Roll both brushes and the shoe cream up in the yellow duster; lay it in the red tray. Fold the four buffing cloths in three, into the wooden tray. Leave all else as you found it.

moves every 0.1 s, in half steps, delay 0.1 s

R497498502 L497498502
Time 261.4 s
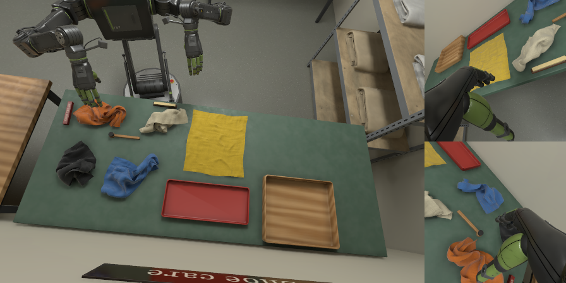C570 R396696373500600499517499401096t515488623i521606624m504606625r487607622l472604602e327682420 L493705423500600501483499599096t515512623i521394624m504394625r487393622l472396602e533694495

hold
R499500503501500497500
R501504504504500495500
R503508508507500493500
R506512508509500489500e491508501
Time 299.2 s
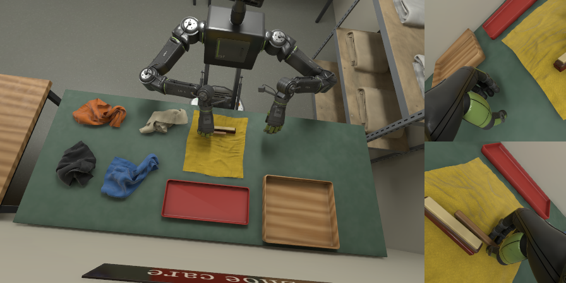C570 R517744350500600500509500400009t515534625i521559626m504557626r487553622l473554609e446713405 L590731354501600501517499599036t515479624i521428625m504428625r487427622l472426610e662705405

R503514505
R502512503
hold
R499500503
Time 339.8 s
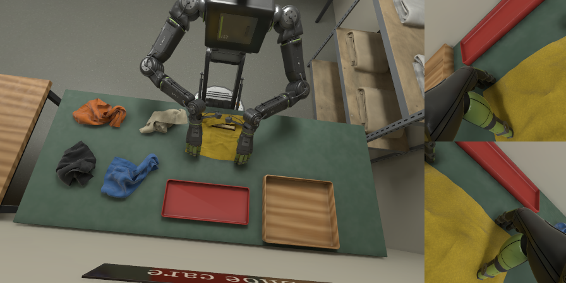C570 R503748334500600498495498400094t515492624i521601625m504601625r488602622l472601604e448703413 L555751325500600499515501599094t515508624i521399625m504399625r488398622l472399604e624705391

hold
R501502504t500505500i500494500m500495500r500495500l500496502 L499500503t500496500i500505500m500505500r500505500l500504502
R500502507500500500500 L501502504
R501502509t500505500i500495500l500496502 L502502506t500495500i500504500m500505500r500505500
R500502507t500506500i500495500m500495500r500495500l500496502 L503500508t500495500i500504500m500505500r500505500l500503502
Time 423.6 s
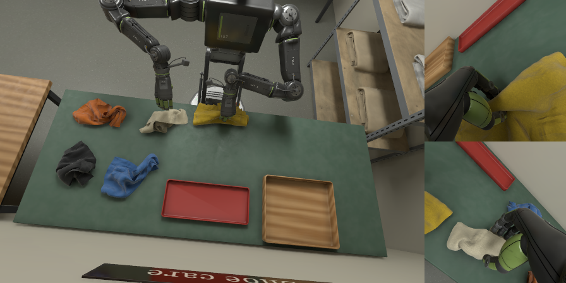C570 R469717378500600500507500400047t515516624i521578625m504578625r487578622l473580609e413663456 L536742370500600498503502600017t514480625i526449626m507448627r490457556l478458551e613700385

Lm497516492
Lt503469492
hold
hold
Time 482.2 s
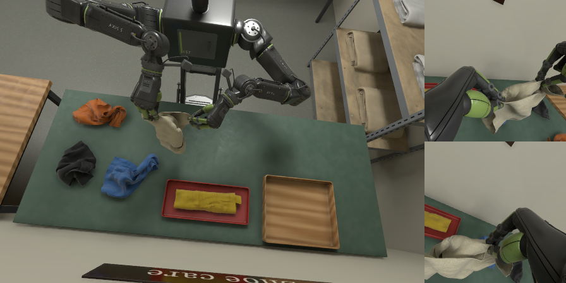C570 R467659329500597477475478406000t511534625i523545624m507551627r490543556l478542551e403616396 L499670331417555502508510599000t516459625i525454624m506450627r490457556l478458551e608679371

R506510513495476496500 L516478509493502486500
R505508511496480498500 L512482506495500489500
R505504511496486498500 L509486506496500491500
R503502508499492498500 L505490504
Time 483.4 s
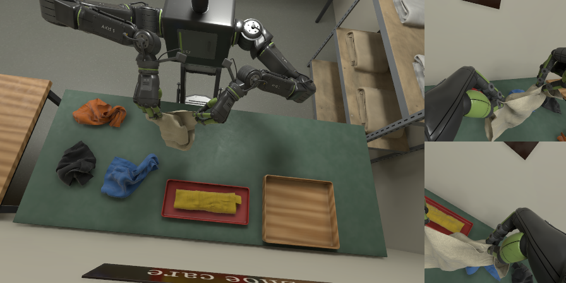C570 R468661332506596474490475404000t511534625i523545624m507551627r490543556l478542551e397620398 L502666332423563499510514599000t516459625i525454624m506450627r490457556l478458551e609674371

hold
hold
Rt509543478
Rt507536483i496489494m497484489l500500501
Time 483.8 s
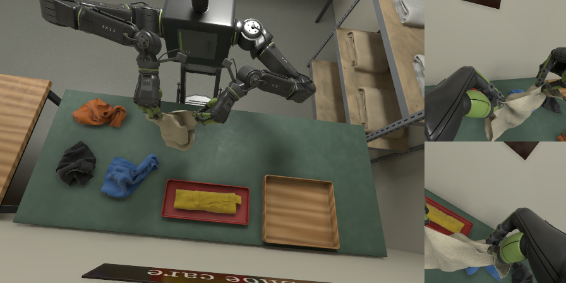C570 R468661331506596474489475404000t511534625i523545624m507551627r490543556l478542551e397620398 L502666332423563499510514599000t516459625i525454624m506450627r490457556l478458551e609674371

Rt504510496i502512502m499505497r500499502l500500503
Rt504483500i502531503m499523500r500498505l500499505
Rt503472500i503535501m500528500r500498509l501498504
Rt502468501i500528499m499525500l500499503
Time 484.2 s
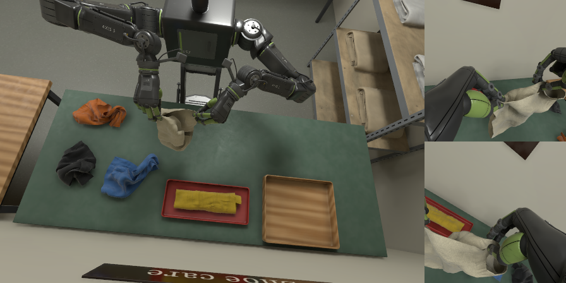C570 R468661332506596474490475404032t515524625i525571627m507570626r490541561l478541555e397620398 L502666332423563499510514599000t516459625i525454624m506450627r490457556l478458551e609674371

Rt500483500i498515498m500517499l500500503
Rt500495499i498505499m500508499r500500502l500500502
hold
Rt500501500l501499502
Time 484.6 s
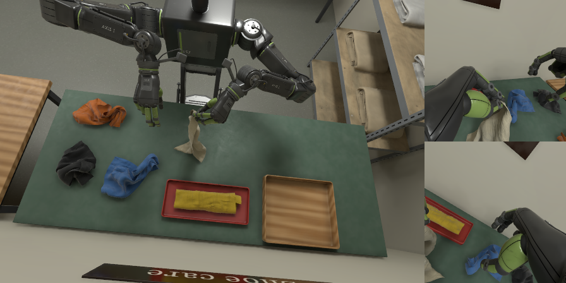C570 R468661332506596474490475404063t515508624i524585625m507585625r490541566l478540558e397620398 L502666332423563499510514599000t516459625i525454624m506450627r490457556l478458551e609674371

hold
hold
hold
R495498503499500498500 L501496502498500497500
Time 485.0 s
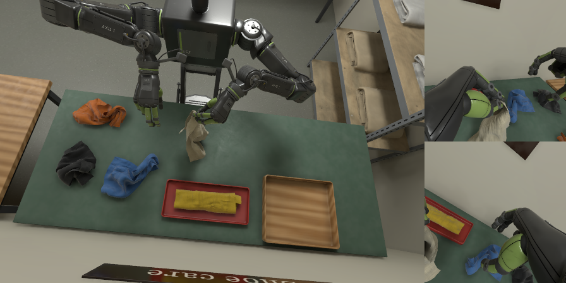C570 R468661332506596474490475404062t515508624i524585625m507586625r490541566l479539559e397620398 L502666332423563499510514599000t516459625i525454624m506450627r490457556l478458551e609674371

R490498502498498494500 L504490502497500495500
R483502504501496487500 L507482503494498492500
R476504504502496482500 L509476503494498487500
R472508505500496476500 L511474502493498486500
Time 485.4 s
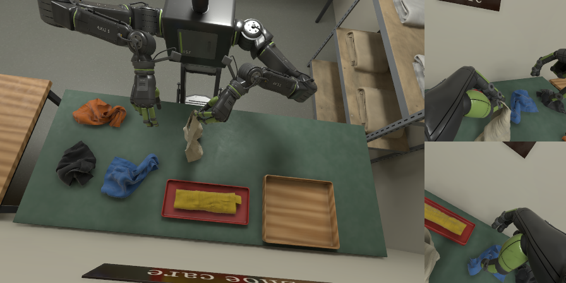C570 R465662332515596475490476403062t515508624i524585625m507586625r490541566l479539559e391625401 L504663332427568496511516598000t516459625i525454624m506450627r490457556l478458551e609670370

R469514507501494473500 L511470502493496486500
R469520507501494470500 L511470502493496486500e493466493
R469526507501494470500 L511472502491496484500e494464495
R469532507501496470500 L509474503491496484500
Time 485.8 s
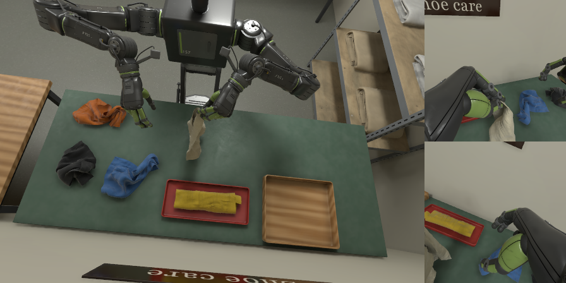C570 R459666333537590477489479403062t515508624i524585625m507586625r490541566l479539559e380637409 L507658331435575490510521597000t516459625i525454624m506450627r490457556l478458551e608663369

R471536508501496470500 L508472504493496486500i492517491
R476540507502494472500 L508474502493496486500
R479542505504494471500 L508476502493496486500
R485540506503494469500 L507478503495498486500
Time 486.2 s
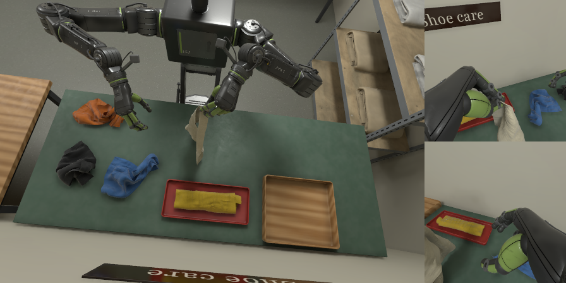C570 R454675334557580481489484402062t515508624i524585625m507586625r490541566l479539559e373649418 L509653331444581484510525596000t516459625i524454624m506450627r490457556l478458551e605657367

R487538506501494470500 L505480504494498485500
R493536507501496470500 L505480504494496487500
R497534507501500470500 L505482504493496490500
R501536504501502470500 L507482503493496490500
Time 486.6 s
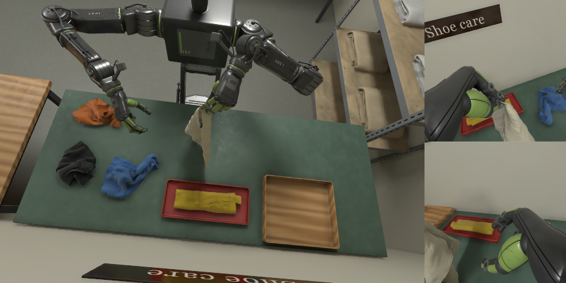C570 R453682335575564483488488401062t515508624i524585625m507586625r490541566l479539559e370657425 L510649331453586480510528595000t516458625i524454624m506450627r490457556l478458551e603652366

R505536504501504470500 L507482503496496491500
R506534505501504470500 L504484502496496491500
R508534504501502470500 L504486502496498491500
R508532504501502473500 L504486502496498491500
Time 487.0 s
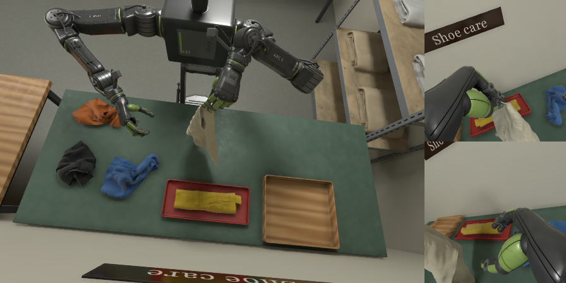C570 R454690335587545482484492402062t515508624i524585625m507586625r490541566l479539559e370662427 L511646331460588476510531595000t515458625i524454624m506450627r490457556l478458551e600648365

R511526505501502477500 L504488502495498493500
R513522505501502480500 L502490503497498495500
R515522504501500480500 L503492505498498494500
R513520505502500482500 L502492503498498494500
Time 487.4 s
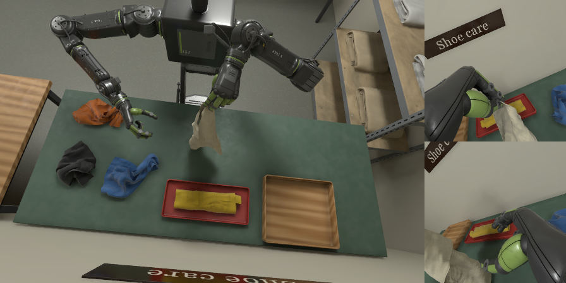C570 R457695336594530482482496402062t515508624i524585625m507586625r490541566l479539559e370671427 L511644331465590473510532594000t515458625i524454624m506450627r490457556l478458551e598645365

R512518504501502484500 L502492503497498495500
R512520504501502484500 L502492503497498495500
R515520504500502483500 L502494503497498495500
R512516504500502486500 L501496502498498497500
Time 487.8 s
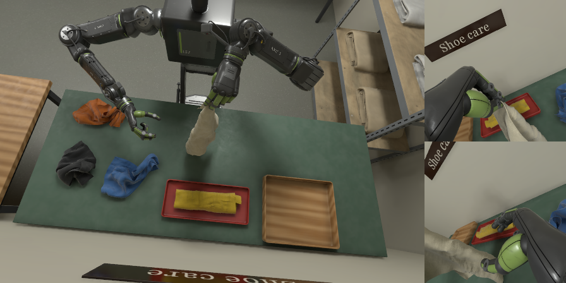C570 R459699336597519481481499402062t515508624i524585625m507586625r490541566l479539559e372683428 L511643331469590471510534594000t515459625i524454624m506450627r490457556l478458551e597643364

R509512503500502490500 L501496502498498497500
R507506503
R504502502501500497500
hold
